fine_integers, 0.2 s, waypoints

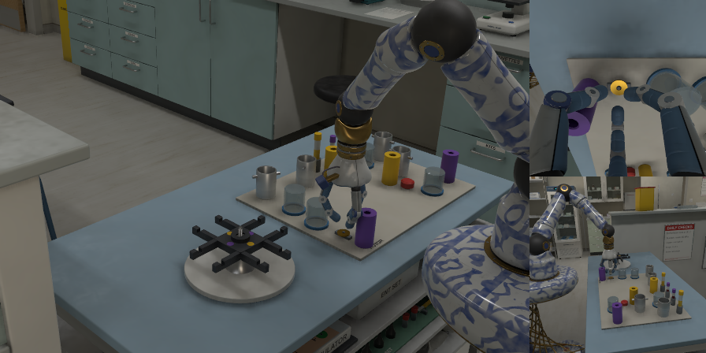R 425 75 55, -1 0 -100, 86 -50 -1, 24, tips 0 -23 144, 15 9 143, -16 9 143. Base. Camera -310 1124 764, 61 -66 -44, -72 -69 3
42465,7537,5483,-27229,-15619,102,2374,0,-2312,14431,1538,894,14330,-1617,940,14286,0,0,0

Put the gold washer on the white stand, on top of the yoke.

42482,7543,5488,-27221,-15661,90,4287,0,-2972,14655,2517,1475,14659,-2600,1482,14619,3,-1,-1
